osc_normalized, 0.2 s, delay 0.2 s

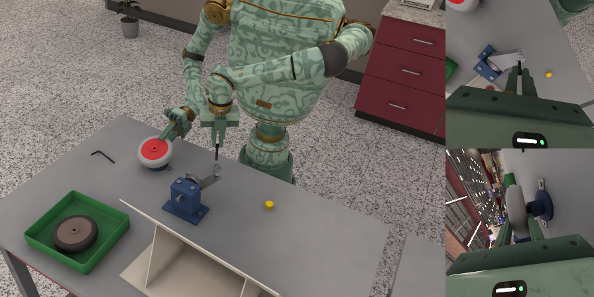R 414 -262 75, 97 -9 -25, -25 2 -97, 32. L 472 -27 206, 0 0 -100, -55 84 -1, 10. Base. Camera 1335 371 966, -71 -31 -64, -44 89 6

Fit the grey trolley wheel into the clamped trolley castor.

[-0.074, 0.106, 0.084, 0.004, -0.039, 0.082, 1.00, 0.000, 0.001, -0.017, 0.000, 0.000, 0.000, 0.99, 0.000, 0.000, 0.000]
